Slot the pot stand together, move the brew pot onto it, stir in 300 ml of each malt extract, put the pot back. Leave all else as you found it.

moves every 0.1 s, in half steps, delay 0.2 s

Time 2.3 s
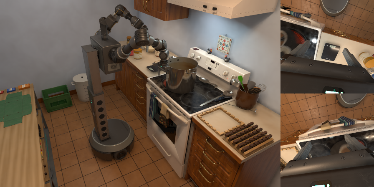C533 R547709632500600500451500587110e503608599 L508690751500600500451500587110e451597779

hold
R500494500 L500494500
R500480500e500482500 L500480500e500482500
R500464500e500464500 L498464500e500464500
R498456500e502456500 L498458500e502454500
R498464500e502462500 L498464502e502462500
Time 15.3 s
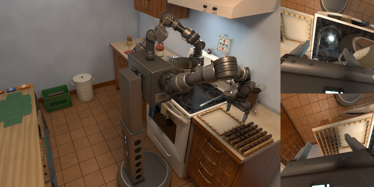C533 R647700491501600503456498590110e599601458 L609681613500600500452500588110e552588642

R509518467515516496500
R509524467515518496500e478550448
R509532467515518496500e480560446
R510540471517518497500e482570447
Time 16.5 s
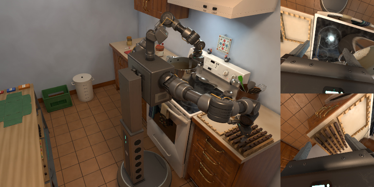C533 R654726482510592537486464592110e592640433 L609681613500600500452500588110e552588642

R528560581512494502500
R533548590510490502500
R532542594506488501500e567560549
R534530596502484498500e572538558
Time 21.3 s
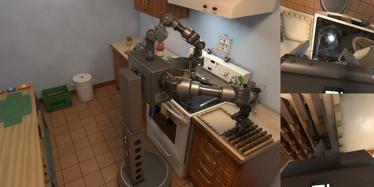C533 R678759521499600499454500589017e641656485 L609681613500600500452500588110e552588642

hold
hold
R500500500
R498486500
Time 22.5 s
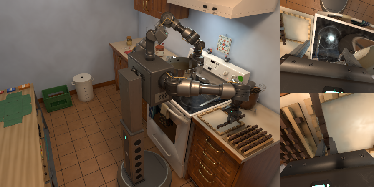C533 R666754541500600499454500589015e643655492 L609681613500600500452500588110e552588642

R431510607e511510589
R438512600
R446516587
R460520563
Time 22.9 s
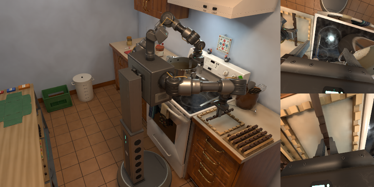C533 R654756560500600499454501589015e646656509 L609681613500600500452500588110e552588642

R476518537
R489512517
R497504504
hold
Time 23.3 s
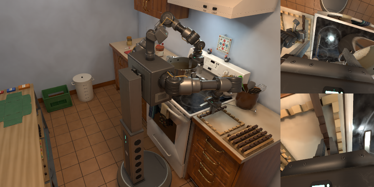C533 R645760575499600499454500589015e646660522 L609681613500600500452500588110e552588642

hold
hold
R500504500
R500510500
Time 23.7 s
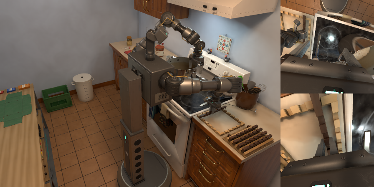C533 R645760575499600500454500589015e646661522 L609681613500600500452500588110e552588642

R500518500
R500522500
R500526500
R500528500
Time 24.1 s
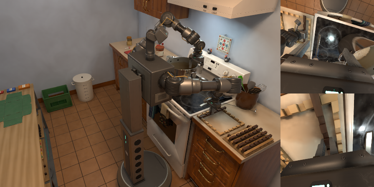C533 R645763575499600499454500589015e646662523 L609681613500600500452500588110e552588642

R500536498
R500540500e498520514
R500528500
R500524500
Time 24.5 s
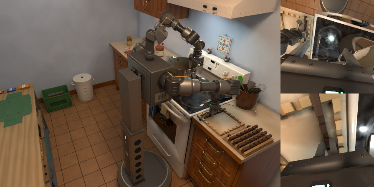C533 R646767575500600500454500589015e646666523 L609681613500600500452500588110e552588642

R500512500
R500502500500500502512
R500498500
hold
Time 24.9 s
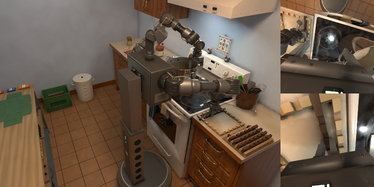C533 R646767575500600500454500589015e646665524 L609681613500600500452500588110e552588642

hold
R498494500
R498480500
R503460496
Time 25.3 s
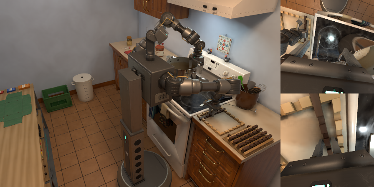C533 R646767575499600500454500589027e646665524 L609681613500600500452500588110e552588642

R514444476
R530438452
R552452413e499458417
R571470383500500498500
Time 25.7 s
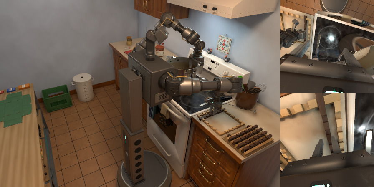C533 R647759572499600499454500589027e646660521 L609681614500600500452500588110e552588642

R579484366
R581486367
R581486369e479488412
R579486370e478486422
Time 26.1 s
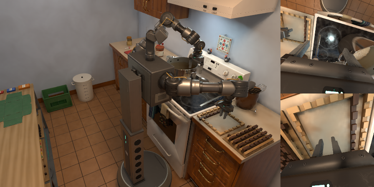C533 R661752548500600500454500589027e645654500 L609681613500600500452500588110e552588642

R573490380e481490440
R565498393
R548508422
R530514448
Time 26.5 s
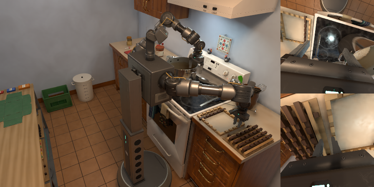C533 R677750522500600500454500589027e640652484 L609681613500600500452500588110e552588642

R516510476
hold
hold
hold
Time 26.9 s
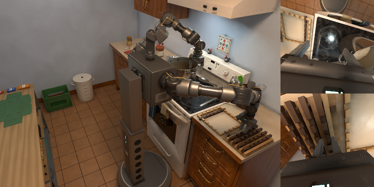C533 R682752513500600500454500589027e639653480 L609681613500600500452500588110e552588642

hold
R500500500
R500502500
R500514502
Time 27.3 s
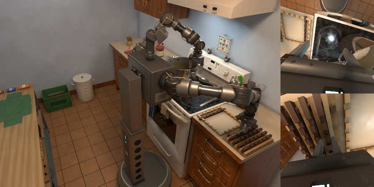C533 R682752513500600500454500589027e639653480 L609681613500600500452500588110e552588642

R500528502
R500536502
R500534500500500500473
R500522500
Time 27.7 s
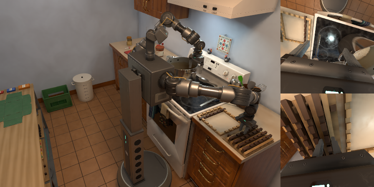C533 R682756513500600500454500589027e639655481 L609681613500600500452500588110e552588642

hold
hold
hold
hold
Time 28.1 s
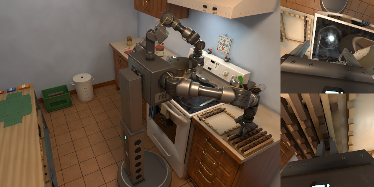C533 R682760513500600500454500589015e640658482 L609681613500600500452500588110e552588642

hold
hold
R500496500
R498484500
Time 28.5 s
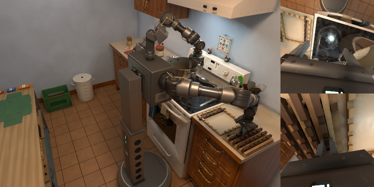C533 R682760513500600500454500589015e640658482 L609681613500600500452500588110e552588642

R495470507
R481468531
R462476561e504484511
R444490587e510486528
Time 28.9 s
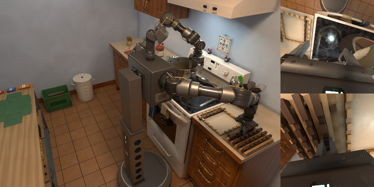C533 R682756514500600500454500589015e640656481 L609681613500600500452500588110e552588642

R436502601e515494545
R432508611
R432508611
R431508609
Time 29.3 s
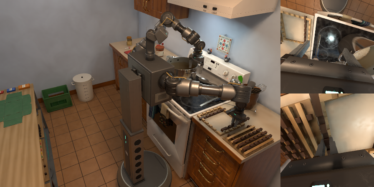C533 R671754532500600500454501589015e641654486 L609681613500600500452500588110e552588642

R431510605e517508575
R439512596e512512577
R447516583e505514574
R463520559e506516556
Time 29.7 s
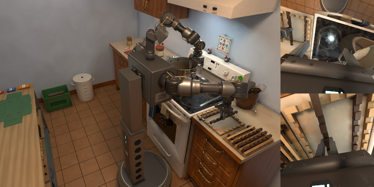C533 R657757554500600500454500589015e645656501 L609681613500600500452500588110e553588642

R476520539
R489512517
hold
hold
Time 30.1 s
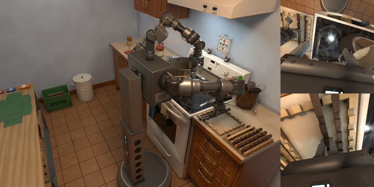C533 R650760565500600500454500589015e646659513 L609681613500600500452500588110e552588642

hold
hold
hold
R502506500
